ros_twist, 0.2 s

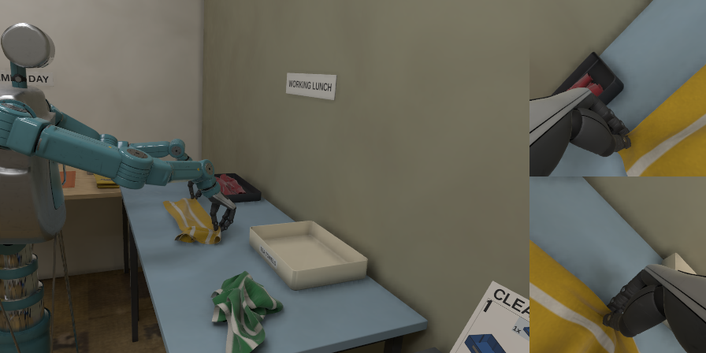R 640 -105 27, -14 0 -99, 99 0 -14, 0, tips 16 33 124, 22 47 124, 7 47 125. L 639 273 26, -14 0 -99, -99 -1 14, 0, tips 14 -36 125, 20 -49 125, 5 -50 125. Base. Camera 247 -1395 551, 38 89 -24, 92 -38 5

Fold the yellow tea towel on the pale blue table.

right_twist: {linear: {x: -0.006, y: -0.006, z: 0.039}, angular: {x: 0.00, y: -0.06, z: 0.00}}
right_gripper: {position: 0.000}
right_thumb: {thumb_x: 0.000, thumb_y: 0.000, thumb_z: 0.000}
right_index: {index_x: 0.000, index_y: 0.000, index_z: 0.000}
right_middle: {middle_x: 0.000, middle_y: 0.000, middle_z: 0.000}
left_twist: {linear: {x: -0.004, y: -0.005, z: 0.037}, angular: {x: 0.00, y: -0.06, z: 0.00}}
left_gripper: {position: 0.001}
left_thumb: {thumb_x: 0.000, thumb_y: 0.000, thumb_z: 0.000}
left_index: {index_x: 0.000, index_y: 0.000, index_z: 0.000}
left_middle: {middle_x: 0.000, middle_y: 0.000, middle_z: 0.000}
cmd_vel: {linear: {x: 0.000, y: 0.000}, angular: {z: 0.00}}
